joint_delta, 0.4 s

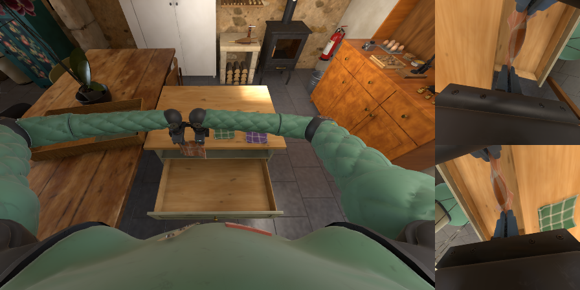R joints 60 22 -87 107 55 -88 -5, 627 93 920, 9 4 -99, 100 -1 9, 2. L joints 66 52 -94 118 60 -74 -19, 628 198 915, 9 -3 -99, -100 0 -9, 3. Torso joints 854. Base. Head 0 55. Camera 137 4 1602, 57 0 -82, 0 -100 0

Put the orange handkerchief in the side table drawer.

R465508469514436523524498 L462498470509423533536502 T499
